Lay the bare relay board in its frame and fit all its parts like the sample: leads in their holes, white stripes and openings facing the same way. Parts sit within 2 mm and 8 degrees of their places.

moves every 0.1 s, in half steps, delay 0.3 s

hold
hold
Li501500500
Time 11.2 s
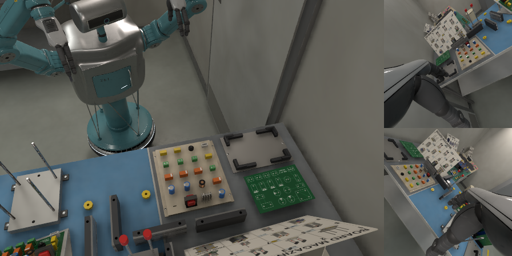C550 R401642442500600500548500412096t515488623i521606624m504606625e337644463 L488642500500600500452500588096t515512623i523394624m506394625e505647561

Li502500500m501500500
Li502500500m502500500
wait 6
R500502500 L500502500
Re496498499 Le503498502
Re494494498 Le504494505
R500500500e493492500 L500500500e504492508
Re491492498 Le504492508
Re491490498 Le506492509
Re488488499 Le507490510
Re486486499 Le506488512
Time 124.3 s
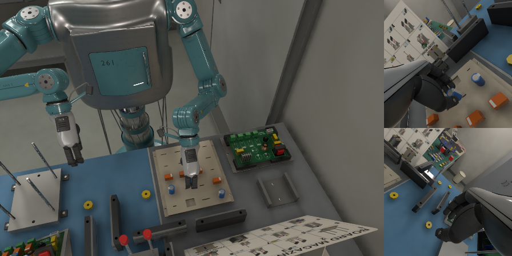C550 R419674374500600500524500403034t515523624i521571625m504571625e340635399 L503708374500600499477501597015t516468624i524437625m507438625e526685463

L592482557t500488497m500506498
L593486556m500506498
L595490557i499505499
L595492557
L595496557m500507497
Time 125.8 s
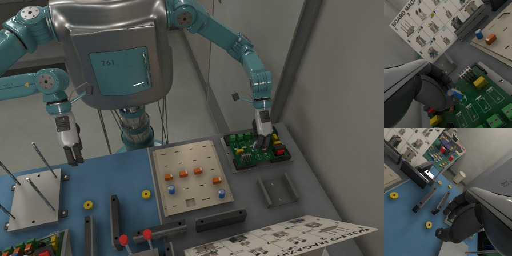C550 R419674374500600500524500403034t515523624i521571625m504571625e340635399 L563709412500600500477500597015t516468625i524438625m506439625e551670506

hold
L499502502498504493500
L498502503494508488500
L498504503
L499508502
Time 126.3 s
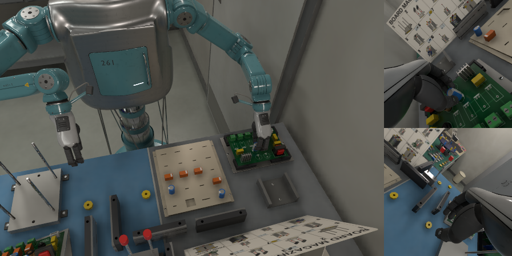C550 R419674374500600500524500403034t515523624i521571625m504571625e340635399 L563711412502600500477501597015t516468625i524438625m506439625e550671507

L500512500
L500512500
hold
L500502500
hold
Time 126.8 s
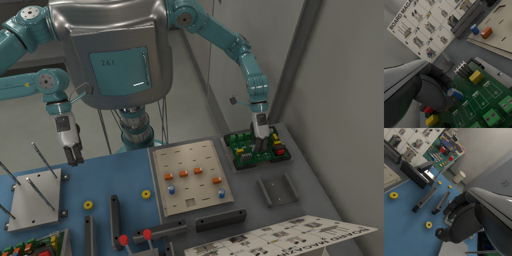C550 R419674374500600500524500403034t515523624i521571625m504571625e340635399 L563713412505600497480504598015t516468625i524438625m506439625e549671508

hold
Lt500494498i500503499m500504498
Lt500499500i500499500m500501500
Lt500501500m500499500
Lt500501500i500498500m500498500
L500500500t500502500i500498500m500498500
L501498498t500503500i500497500m500497500
L501496498t500507500i500494500m500493500
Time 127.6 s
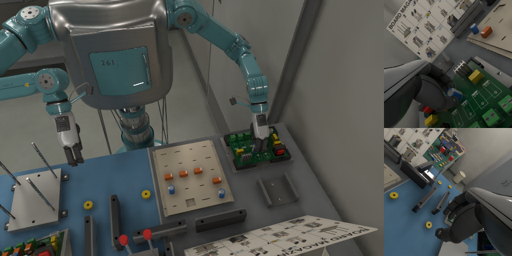C550 R419674374500600500524500403034t515523624i521571625m504571625e340635399 L563713412505600497480504598018t515470625i524437625m507438625e549671508

L500492497t500505500i500496500
L498478496500496500500i500497500
L493466492500488500500
L479466472500478500500
L459470448500470503500
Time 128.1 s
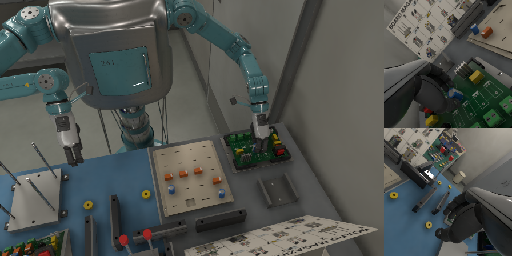C550 R419674374500600500524500403034t515523624i521571625m504571625e340635399 L563712411505600498480503598030t515476625i524431625m507431625e550671508

L444476424500464503500
L437484414500458503500
L431490408500456503500
L429496408499456502500
L429502408499456502500
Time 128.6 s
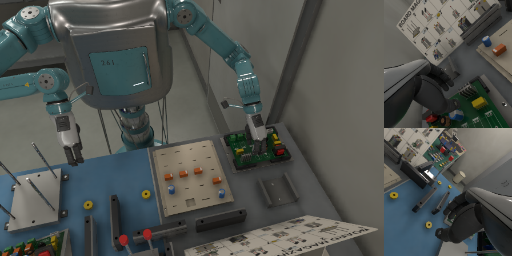C550 R419674374500600500524500403034t515523624i521571625m504571625e340635399 L554704399504600499456503590031t515476625i524430625m507430625e545678488

L430508409499458502500
L432518413500462503500
L439530421499466502500
L459544448499474502500
L479552475499484502500
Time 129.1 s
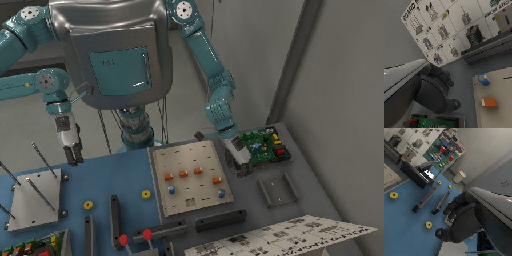C550 R419674374500600500524500403034t515523624i521571625m504571625e340635399 L536704375501600500424501565031t515476625i524430625m507430625e525682456

L495546494
L500530500
L502514501
hold
hold
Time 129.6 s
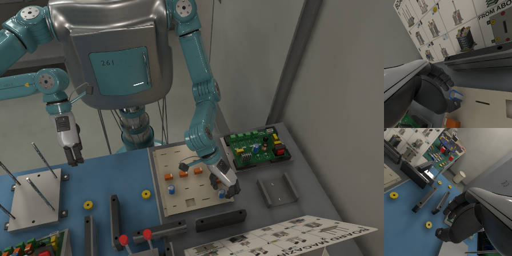C550 R419674374500600500524500403034t515523624i521571625m504571625e340635399 L528715365500600500414500552031t515476625i524430625m507430625e516682450

hold
Lt500493500i500505500m500505500
L502502501500498500500
Lt500493500i500505500m500505500
Lt500494500i500505500m500505500
Lt500494500i500505500m500505500
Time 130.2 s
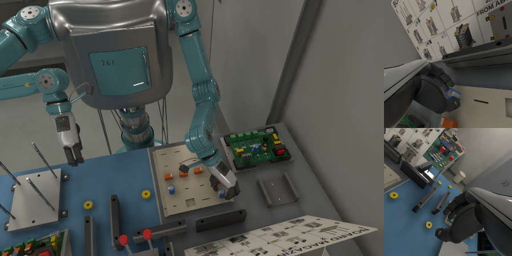C550 R419674374500600500524500403034t515523624i521571625m504571625e340635399 L528716365500600500414500551023t515471625i524434625m507434625e516682450

L500498500t500499499i500503500m500505500
L500494500t500494498i499502499m500502499
L502486501500502500500t501489496i499504498m500503498
L506476505500512500500t501485495i499505498m499504497
L516470512500522500500
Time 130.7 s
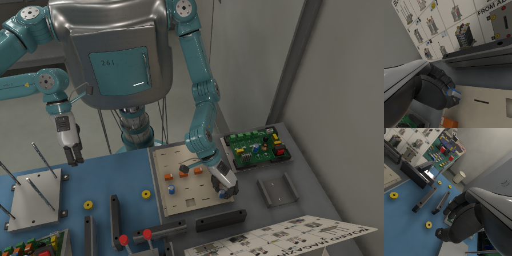C550 R419674374500600500524500403034t515523624i521571625m504571625e340635399 L528716365500600500414500551017t515469625i524437626m507438626e516682450

L530472527500532500500t501488497m500505498
L543474539500540500500i499507498m500506498e569498555
L551478545500548500500
L554484547502550501500
L556490549502554501500
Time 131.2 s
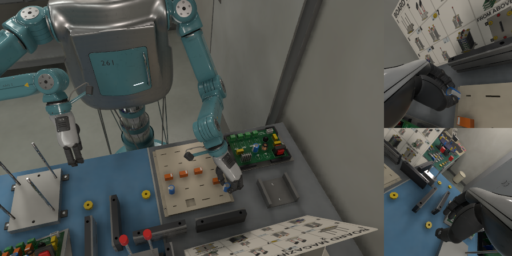C550 R419674374500600500524500403034t515523624i521571625m504571625e340635399 L534709371500600500428500569015t515467624i524437625m506437625e526682457

L556490549500556500500
L556492549499556502500
L556494549500556503500
L558496550502558501500
L558498550500558500500
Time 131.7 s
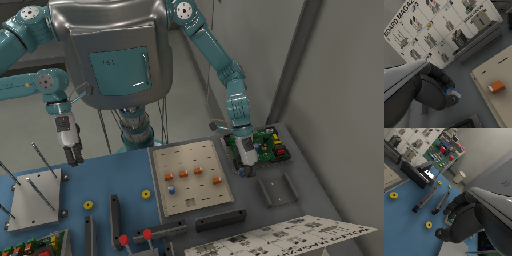C550 R419674374500600500524500403034t515523624i521571625m504571625e340634399 L549706383501600500469500595014t515467625i524437625m506438625e544676477

L556500549499554502500
L556502549500552503500
L556504549502550501500
L553508546500548500500
L543514539500542500500
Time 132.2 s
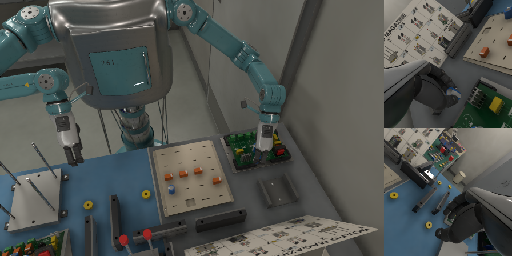C550 R419674374500600500524500403034t515523624i521571625m504571625e340634399 L563705396500600500519500598014t515467625i524437625m506438625e556665489

L533518529500536500500
L518522516500522500500
L506520505501510498500
L499512502501502498500
hold
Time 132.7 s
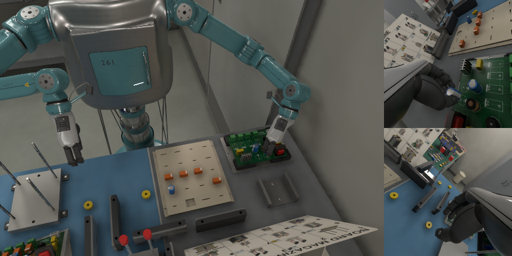C550 R419674374500600500524500403034t515523624i521571625m504571625e340634399 L574709405499600499551501586014t515467625i524437625m506438625e558662488

hold
hold
L502504501500502500500
L502508501
L500514500500502500500
L500514500
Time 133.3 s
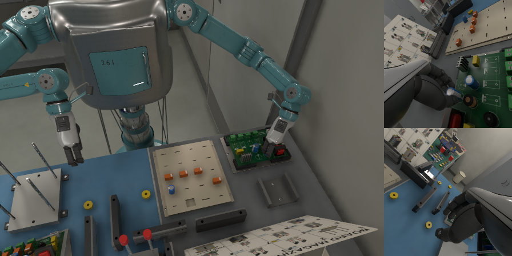C550 R419674374500600500524500403034t515523624i521571625m504571625e340634399 L574710406500600500552500586014t515467625i524437625m506438625e557663488

L500510500
hold
hold
hold
Lt500494498i499503499m500503499
